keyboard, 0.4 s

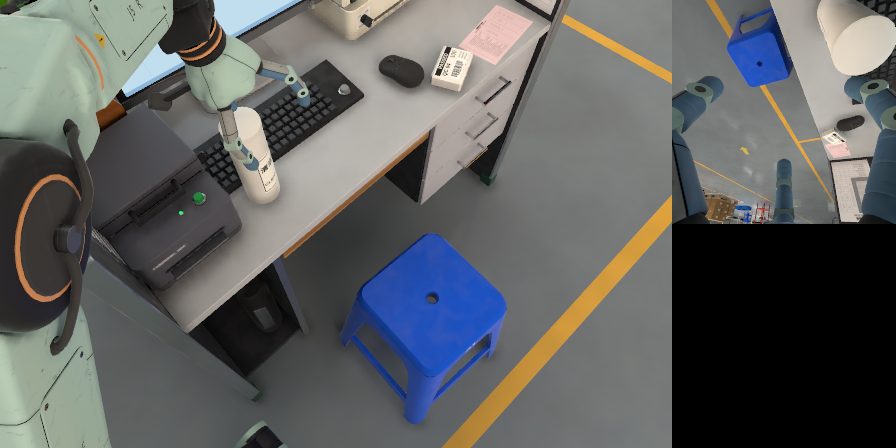R -140 578 457, 26 97 3, 14 -6 99, 119, tips 0 -67 146, 58 34 146, -58 34 146. Camera 1645, -5 89 45, 100 6 0

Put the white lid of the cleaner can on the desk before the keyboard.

> a32 f20 w65 i10 e23 j8
